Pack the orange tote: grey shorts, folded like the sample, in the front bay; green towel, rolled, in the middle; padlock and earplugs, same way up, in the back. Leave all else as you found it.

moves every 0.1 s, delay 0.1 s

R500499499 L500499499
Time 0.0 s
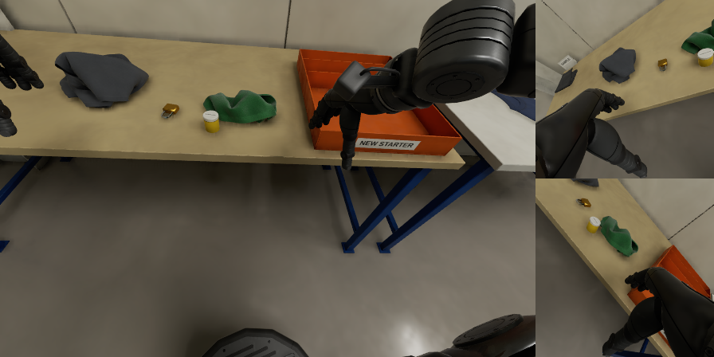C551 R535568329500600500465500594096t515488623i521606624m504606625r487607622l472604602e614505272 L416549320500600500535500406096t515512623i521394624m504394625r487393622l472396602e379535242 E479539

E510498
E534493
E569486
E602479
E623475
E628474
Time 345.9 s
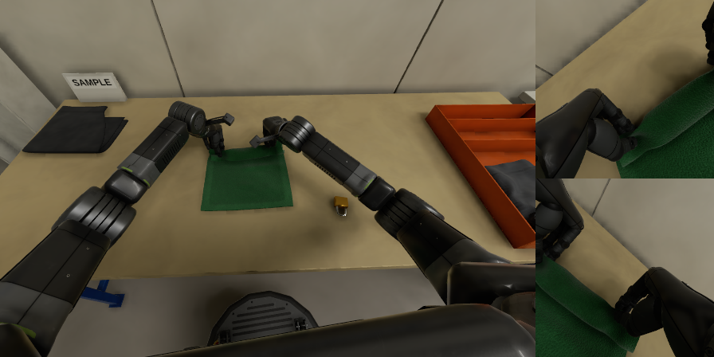C554 R501634386487596524470473591000t516534623i521547625m505547626r487547622l473549609e574605300 L459642385512599488496489401006t515474625i522455624m505453626r487453622l473451609e422593294 E492552

R499498497 L500490495511500502500
R500498496502500501500 L500487494513500502500
R501497496502500501500 L500487493513500501500
R501497496503500501500 L500488493513500501500
R500496496504500501500 L501489492514500502500
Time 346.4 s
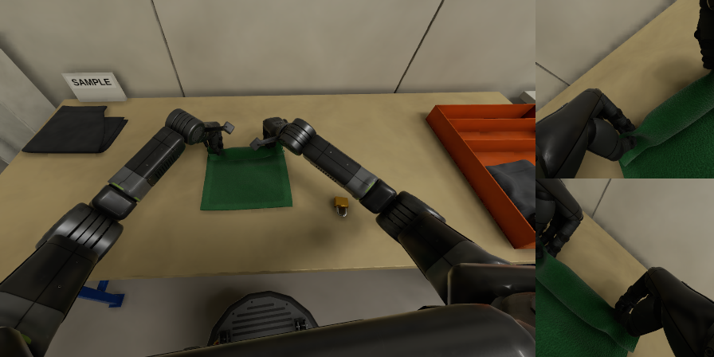C554 R501634385486595526470471591000t516534623i521547625m505547626r487547622l473549609e575606299 L459638383509599506496506400005t515473624i522454624m505452626r487453622l473451609e415598287 E492552

R500497495504500500500 L502491491514500502500
R501497495505500500500 L502492490514500502500i498510495
R501497494506500501500 L502494490513500502500
R501498493507500501500 L501495490513500502500
R501498491508500501500 L501497489513500502500
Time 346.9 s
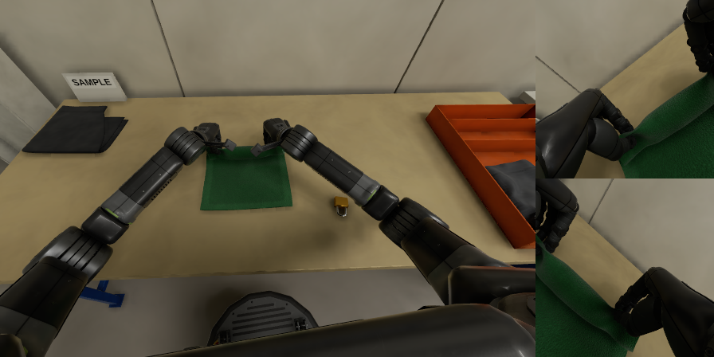C554 R501632384485593534470463588000t516534623i521547625m505547626r487547622l473549609e576608296 L460634380506595530496530405005t514472624i518454624m505452626r487453622l473451609e410605278 E492552

R501498490510500501500 L501497489514500501500
R501498488511500502500 L502498488514500501500
R502498487512500502500 L502498488514500502500
R503498486512500502500 L502499487514500502500e501515478
R502500485512500502500 L502500486514500502500
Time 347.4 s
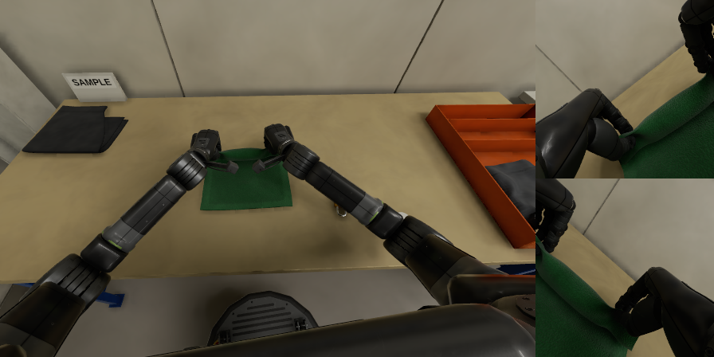C554 R502631379483585549471448580000t516534623i521548625m505547626r487547622l473549609e579615287 L460632375504586551494551414005t514472624i518454624m505452626r487453622l473451609e409613267 E492552

R502502485513500502500 L502502485513500502500
R502503484513500502500 L503503485513500502500
R502505482512500501500e497516468 L503506484512500502500
R502506482511500501500e495514469 L502507484511500501500
R502508484507500501500e496511473 L502508485507500501500
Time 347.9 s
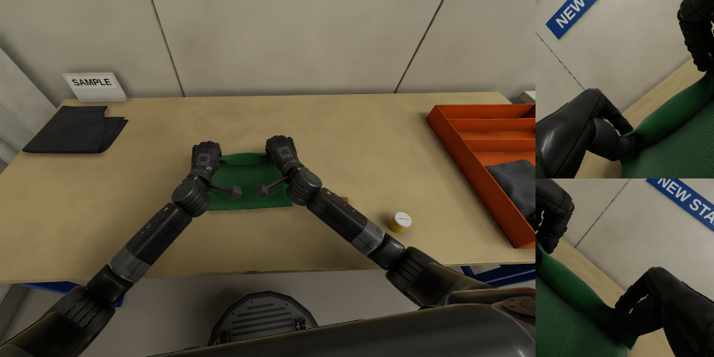C554 R503632372480572566473431567000t516534623i521548625m505548626r487547622l473549609e579623273 L461633369501572569492569428004t514472624i518454624m505452627r487453622l473451609e412622254 E492552

R502508486503500501500e498508479 L502508486
R502508488e499506485 L501508488
R502509489e500504487 L501509489
R501507492e499503490 L501508491
R501505494e499502493 L501505494501500500500
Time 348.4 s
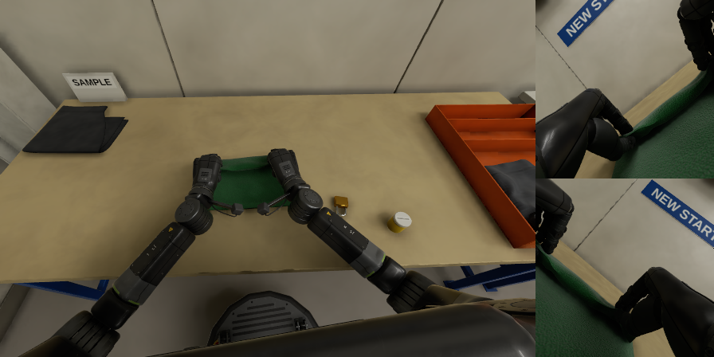C554 R504637366480568571474427563000t516534623i521548625m505548626r487547622l473549609e578627263 L462638362501568573492573432004t514472624i518454624m505452627r487453622l473451609e415626245 E492552

Re499502496
hold
hold
hold
hold
hold
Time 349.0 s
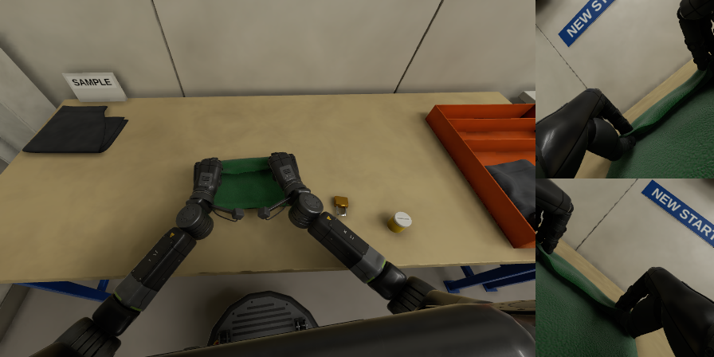C554 R504638364480568571474427563000t516534623i521548625m505548626r487547622l473549609e577628261 L462639361501567574492574433004t514472624i518454624m505452627r487453622l473451609e416627243 E492552

R499500501
hold
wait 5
L501497499
R501498499t503527489i498485493m500493495r500502500l499503500 L501495499499500500500t503479494i502508496m500504496r500498500l499498500
R501497496t501512496i500500498m499506499r500507500l498510501 L501494496t502489498i503496501m499493499r500493500l498491501
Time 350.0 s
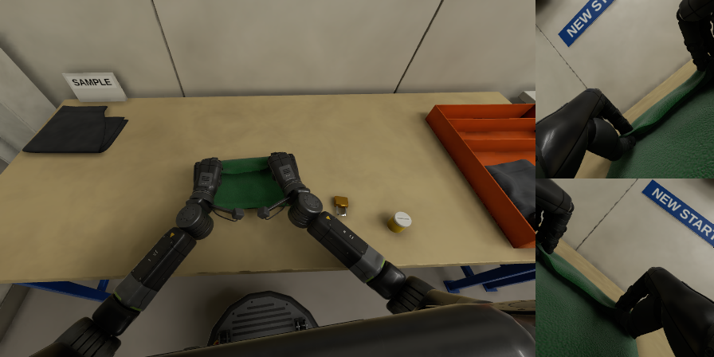C554 R504638364480568571474427563000t516534623i521548625m505548626r487547622l473549609e577628261 L462639361500567574492574433004t514472624i518454624m505452627r487453622l473451609e416627243 E492552

R502496492t499497500i500514501m499513500r500516500l499515500 L501494493t501499500i502484501m499484499r500483500l498483501
R502497489498501499500t499492501i499517501m500516500r500514500l500515500 L502496489498500500500t501503500i502484501r500486500l500482500
R502496488497501499500t499489502i499518500m500515499r501508499 L502495488496500500500i501482500m500487499r501492499l501489499
R501492491495500499500t500493502i500509500m500508500r500507500l501506500 L501492491494500499500i501491500m500494500r500494500
R501488495493500499500i500502500m500503500 L501488495493500499500i500498500
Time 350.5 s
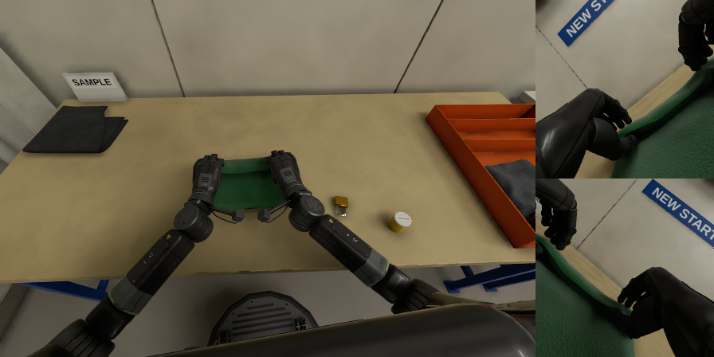C554 R505637361481569569474428565020t515529624i521564626m504564625r487562622l472566610e579627260 L463637357500570572492571430022t515472624i521435626m504436625r487437622l472432610e413626242 E492552

R500485499491500499500 L500486499492500499500l500499500
R500486501490500499500t500501500e510488525 L500486500490500498500i500502500m500501500
R499486503489500499500 L499485503489500498500
R499486506488500498500 L499486507488500498500
R498487509487500498500 L499488510487500499500
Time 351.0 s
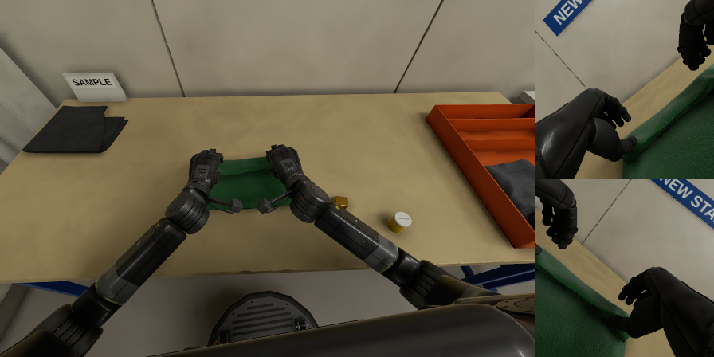C554 R505631359482580558473439575025t515527625i521567626m504567625r487567622l472568610e584622269 L463631356502580560494560420025t515473624i521433626m504433625r487433622l472431609e408621250 E492552

R498488512486500498500 L498490512486500498500
R498492513485500498500 L498492513485500498500e496482531
R498496514484500498500 L498495513484500498500
R498497515483500498500 L498497514483500498500
R498498515483500498500 L498498514483500497500
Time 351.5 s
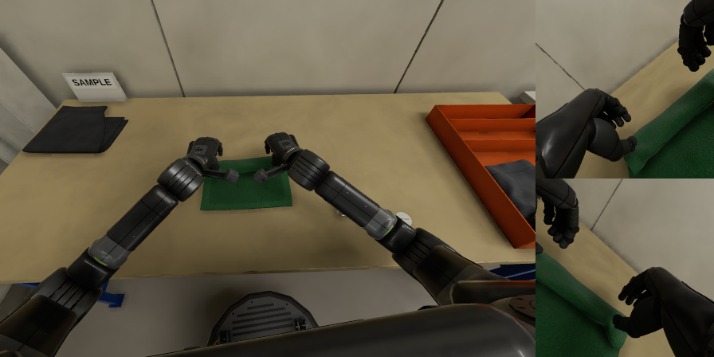C554 R504627364485592536471461587024t515527625i521566626m504567625r487567622l472568610e582616284 L462627361505592538495538408025t515473624i521433626m504434625r487433622l472431609e406613264 E492552

R498497515484500498500 L498497515484500497500
R498498514484500497500 L498498515484500497500
R499498514485500498500 L499498514485500498500
R498498512487500498500 L498498512487500498500
R499499510490500499500 L499498509491500499500
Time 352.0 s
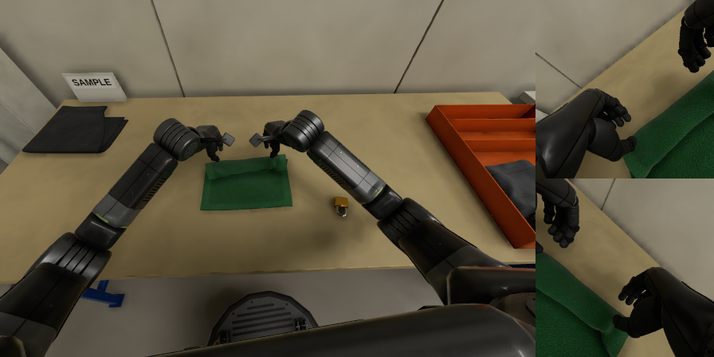C554 R503627371489599508470489595024t515527625i521566626m504567625r487567622l472568610e575608297 L461627367509599510496510401025t515473624i521433626m504434625r487433622l472431609e410605278 E492552

R499498507493500499500 L499498507493500499500
R500498503
hold
hold
hold
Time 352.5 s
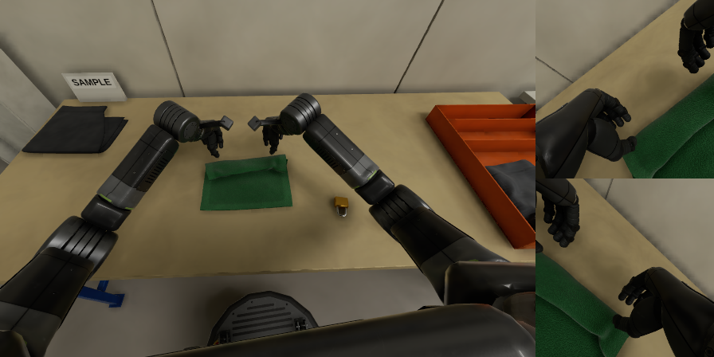C554 R503627373490599497470500595024t515527625i521566626m504567625r487567622l472568610e571604302 L461627370511599499496500400025t515473624i521433626m504434625r487433622l472431609e413602283 E492552

hold
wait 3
R500499498
hold
hold
hold
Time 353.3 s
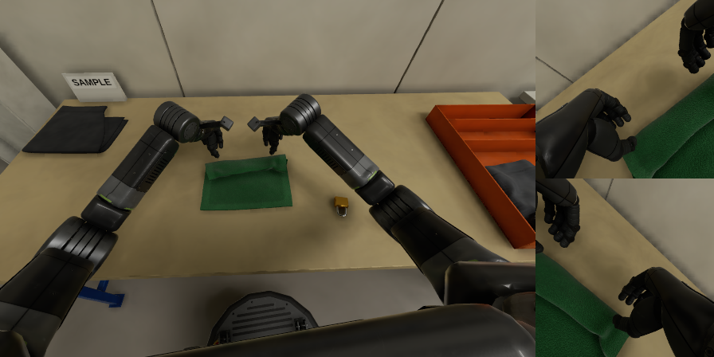C554 R503627373490599497470500595024t515527625i521566626m504567625r487567622l472568610e571604302 L461627370511599499496500400025t515473624i521433626m504434625r487433622l472431609e413602283 E492552

Rt500496500i500504500m500504500r500504500l500505500 Lt500506501i500494500m500494500r500494500l500494500
R499499498499500501500t500490500i500510500m500510500r500510500l500511500 L501499497500500499500t500511501i500489500m500488500r500489500l500488500
R498500497498499502500t500485500i500515500m500515500r500511500l501513500 L502500495499500498500t500516500i500484500m500485500r501488500l500485500
R497500496498499503500t500483499i500517499m500516500r501513500l501514500 L503501494499500497500t500518500i500483500m500483500r500484500l500483499
R497501495498500503500m500512500r500513500 L504501494499500497500t500516500i500485500m500484500r500485500l500486498
R496502495498500503500 L504502494499500497500r500487500
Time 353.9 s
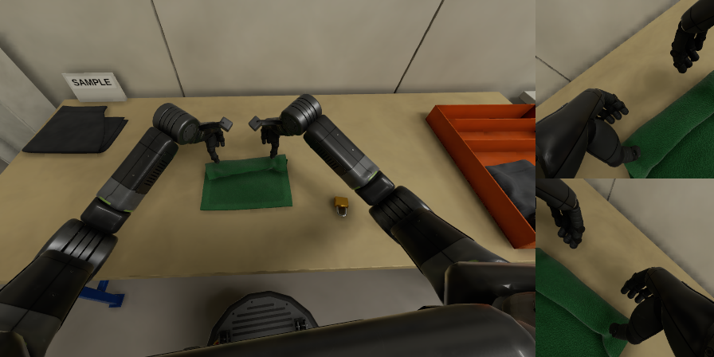C554 R502627372488599495469501595057t515511625i521583626m504583625r488581622l473585610e571605301 L462628368513599498496499400061t515491625i521415626m504416626r488417622l472411609e413603282 E492552

R497503495t500497500i500502500l499504499 L504502494499500497500
R498503496499500502500l499503499 L503503494
R499504497e503500499 L502504494499500499500
R499505497499500501500 L502505494500500499500
R500505498 L501505495500500499500
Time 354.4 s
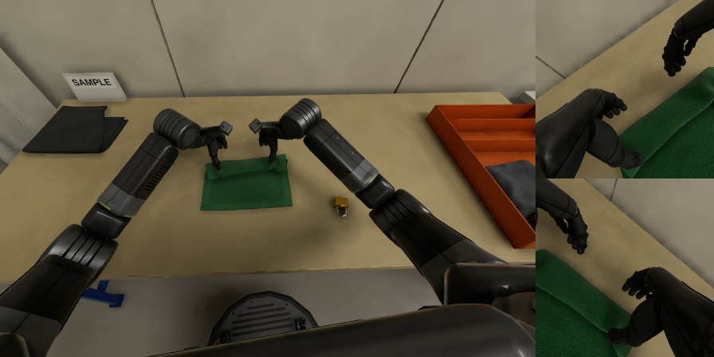C554 R500630371484598492469502595066t515506624i521587625m504587625r487588622l472590609e571606300 L464630366517598497496497400076t515499625i521408626m504407625r488407622l472406608e413605280 E492552

R499506497 L501506495
R500506498 L500506496
R500506498 L501506497
R501506499 L500506498
R500507499 L501507498
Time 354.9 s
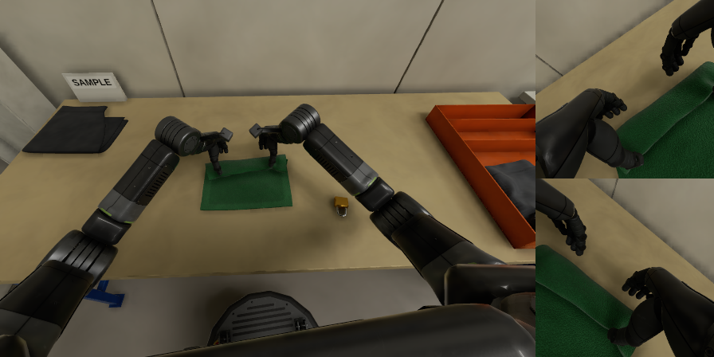C554 R500633370484598492469503595066t515506624i521587625m504587625r487588622l472590609e571607299 L464633364518598497496497400076t515499625i521408626m504407625r488407622l472406608e412606278 E492552

R500507499 L500507499
R500507499 L500507499
R500507499 L500507499
R500507499 L500507499
R500506499 L500506499
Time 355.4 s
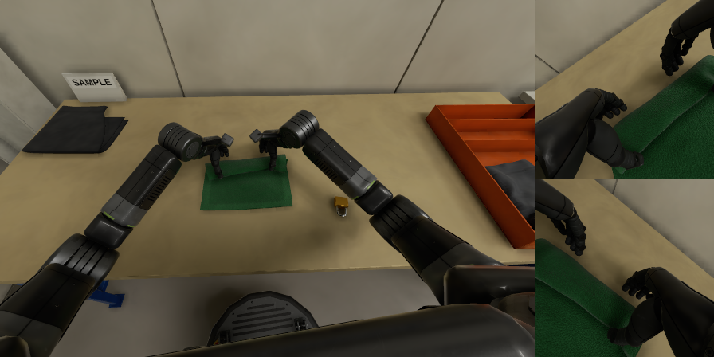C554 R500637370484598492469503595066t515506624i521587625m504587625r487588622l472590609e571608298 L464637364518598497496497400076t515499625i521408626m504407625r488407622l472406608e413608277 E492552

R500506499 L500506499
R500506499 L501506499
R500506499 L501506499
R500505499 L500505499
R500503499 L500503499
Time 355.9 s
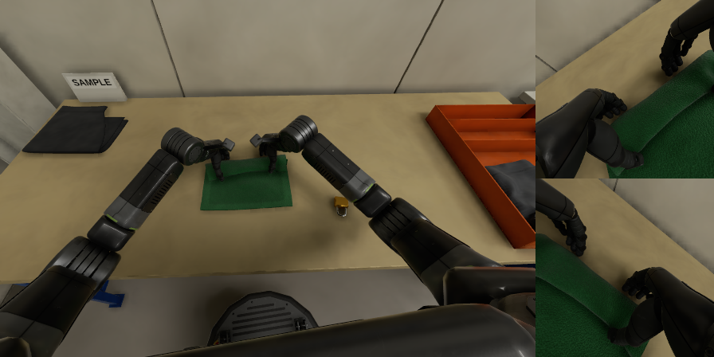C554 R500641370484598492469503595066t515506624i521587625m504587625r487588622l472590609e571609297 L464641364518598497496497400076t515499625i521408626m504407625r488407622l472406608e413609276 E492552

L500501499i500499500r500501500l500501500
Lt500494500i500502500m500502500r500505500l500504501
Lt500488500i500505500m501504499
Lt500485500i500507500
Lt500490500i500506500m500505500r500504500l500503501
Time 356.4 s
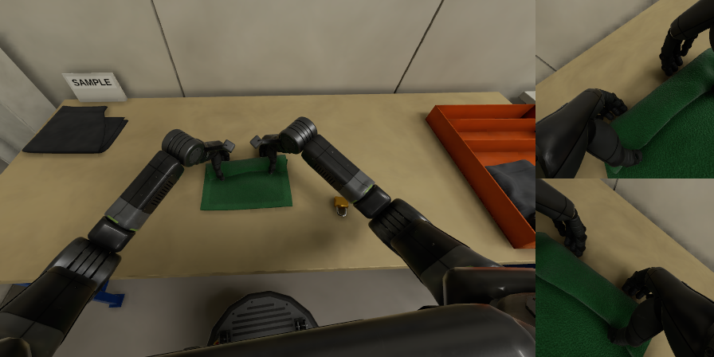C554 R500642370484598492469503595066t515506624i521587625m504587625r487588622l472590609e571610297 L464642364518598497496497400066t515492625i521411626m504410625r488411622l472410608e413609276 E492552

Lt500496500i500505500m500505501r500506500l500506501
Li500504499m500506500r500508500l500508501
Lt500500499i500503499m500505500r500508500l500508500
Li500503500m500504500r500506500l500506500
Lm500503500r500505500l500504500
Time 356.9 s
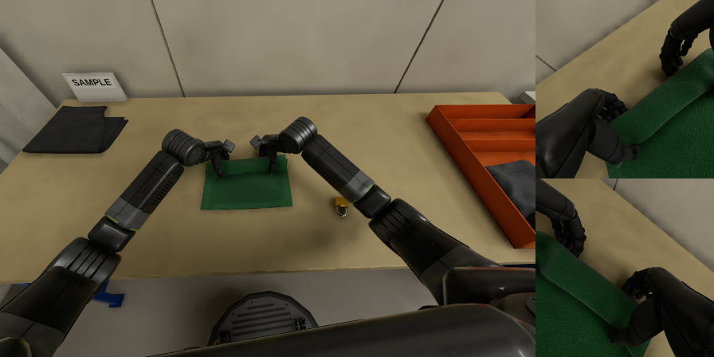C554 R500642370484598492469503595066t515506624i521587625m504587625r487588622l472590609e571610297 L464642364518598497496497400053t515485625i521418625m504418625r488421622l473419609e413609276 E492552

Lm500503500l500503500
Li500502500r500503500
Lm500502500l500502500
hold
Lm500501500r500502500l500502500
Li500501500m500501500
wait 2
Rt500506500i500494500m500494500r500495500l500493500 Lt500495500i500503500m500502500
Rt500512500i500488500m500489500r500489500l500487500 L500499500t500489499i500506499m500503499
